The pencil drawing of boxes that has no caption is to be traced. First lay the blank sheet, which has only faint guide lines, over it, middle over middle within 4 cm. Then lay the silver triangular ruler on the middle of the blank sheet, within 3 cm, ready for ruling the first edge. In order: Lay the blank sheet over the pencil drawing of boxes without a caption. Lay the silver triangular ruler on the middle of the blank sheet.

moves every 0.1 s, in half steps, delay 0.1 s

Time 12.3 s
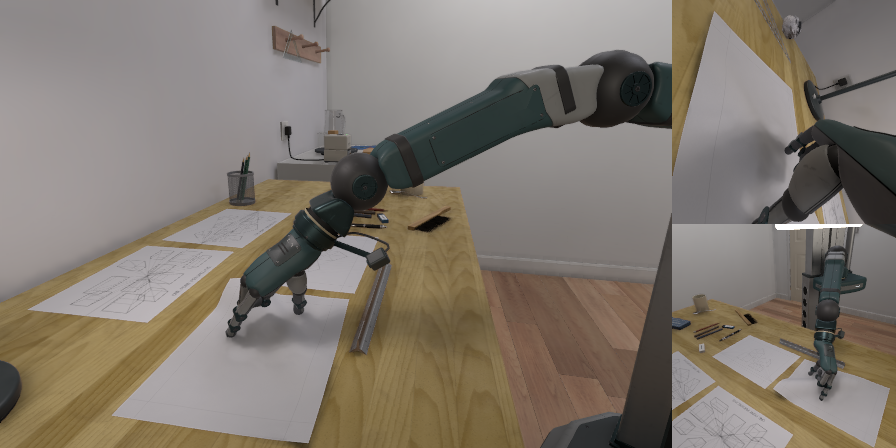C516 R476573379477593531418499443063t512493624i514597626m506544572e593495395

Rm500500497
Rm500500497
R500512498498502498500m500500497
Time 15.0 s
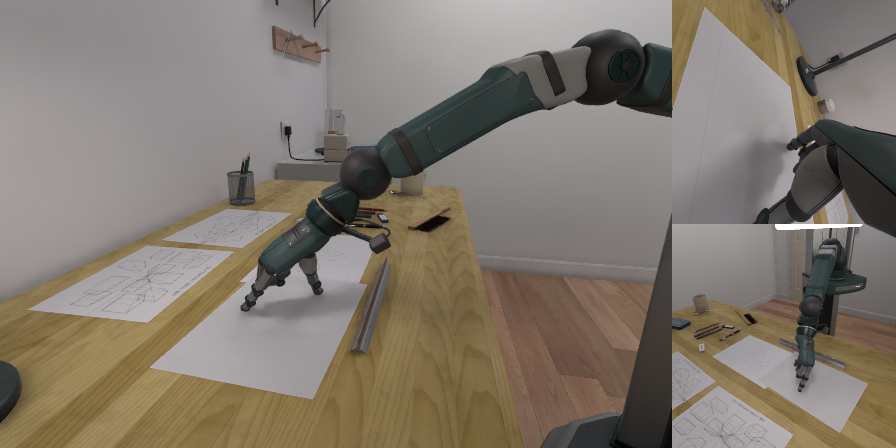C516 R479573397480593532413499451075t517484621i515606624m506543574e594488402

R500510492507490504500t498507502
Rt502507502
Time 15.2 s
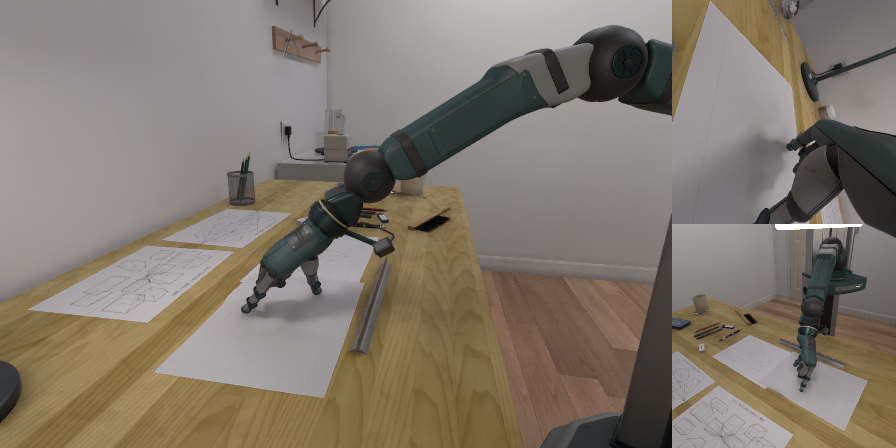C516 R480573397477591535415499447074t517485621i515605624m506543574e594487401

Rt500506502
Rt503506502
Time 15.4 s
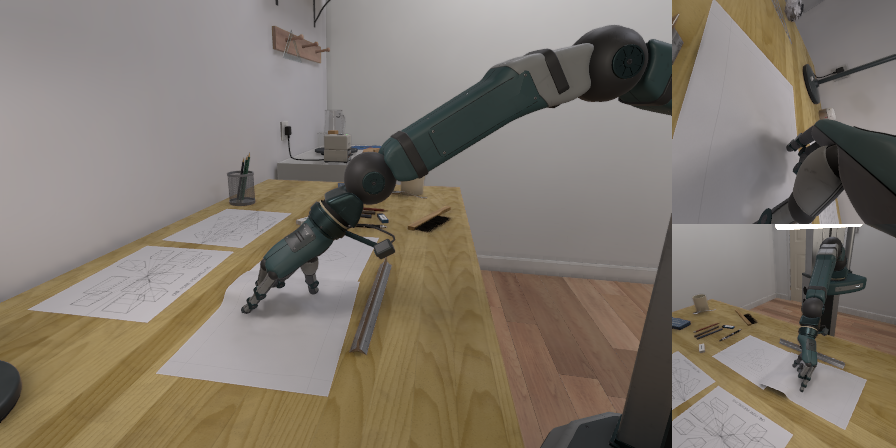C516 R479573396475590536417499445071t515487622i514604624m506543574e594487401

Rt502506502i502501500
Rt505505502i502502500
R501508494t504506502
